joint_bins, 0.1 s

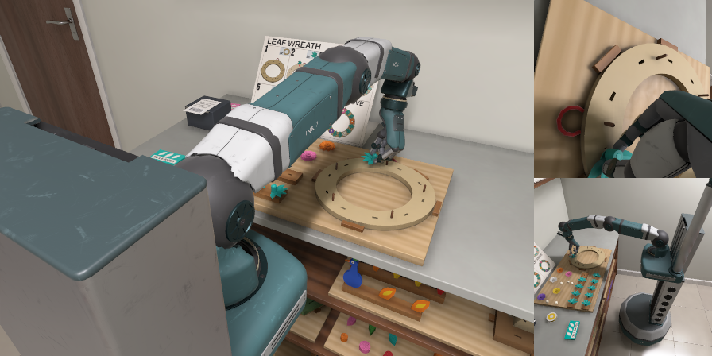R joints 3 75 34 88 120, 705 -11 62, 8 52 -85, -59 -66 -46, 3, tips 16 34 124, 15 61 126, 7 45 64. Torso joints 642. Base. Camera -195 -259 595, 69 46 -56, 54 -84 -3

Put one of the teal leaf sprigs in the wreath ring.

128 128 128 128 128 0 128 128 128 128 128 128 128 128 128 128 128 128 128
